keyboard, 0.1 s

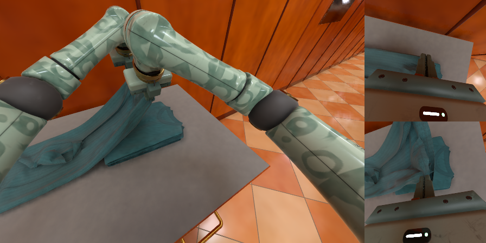R -113 229 349, -26 86 45, 87 1 49, 2. L -232 229 541, -26 85 46, 87 0 50, 3. Base. Head 0 45. Camera 1219, 0 71 71, 100 0 0

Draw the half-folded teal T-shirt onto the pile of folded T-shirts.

R> d2 f3 x2 L> d2 f3 w1 x3
